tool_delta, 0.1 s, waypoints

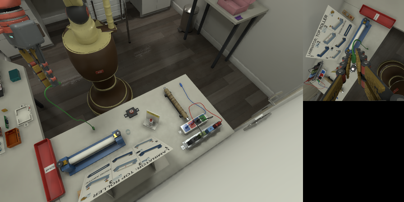R -313 426 299, 12 93 -34, -87 26 41, 12. Base. Camera 1757, 4 88 48, 100 -4 0

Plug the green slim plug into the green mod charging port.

R482470432506508483495 B500500500
